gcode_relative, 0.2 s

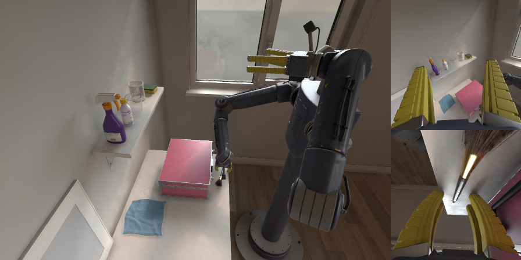R 429 -51 15, -1 -46 -89, 100 -4 0, 53. L 376 259 846, 87 -48 -11, -49 -87 -9, 110. Camera 471 947 1069, 11 -79 -60, -99 -14 0

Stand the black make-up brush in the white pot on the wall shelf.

T1 G91 G1 X0.1 Y6.0 Z0.9 A0.0 B0.0 C0.0 S52.8
